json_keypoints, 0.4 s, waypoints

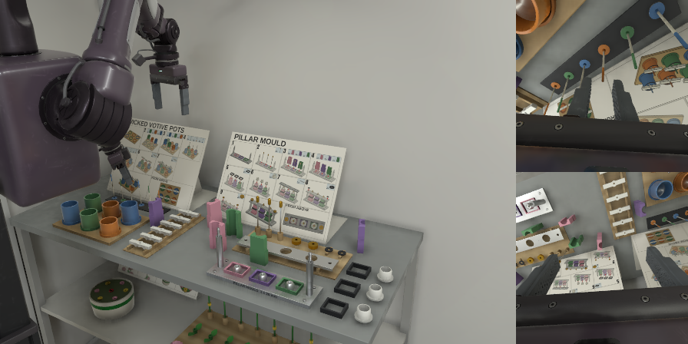R 471 85 421, 0 0 -100, 0 100 0, 110. L 511 429 97, 26 -17 -95, 55 83 0, 26. Base. Camera -325 -970 729, 69 63 -37, 67 -75 -3
{"right": {"points": [471.6, 85.4, 541.1, 471.4, 20.1, 421.3, 471.4, 150.1, 421.0]}, "left": {"points": [479.9, 449.9, 211.0, 523.3, 448.5, 96.8, 497.8, 410.1, 96.9]}, "base": [0.0, 0.0, 0.000]}

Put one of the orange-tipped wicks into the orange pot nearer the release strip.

{"right": {"points": [471.9, 85.4, 540.9, 472.0, 20.2, 421.0, 471.8, 150.2, 420.8]}, "left": {"points": [480.5, 449.5, 185.9, 524.0, 448.2, 71.7, 498.6, 409.8, 71.8]}, "base": [0.0, 0.2, 0.000]}
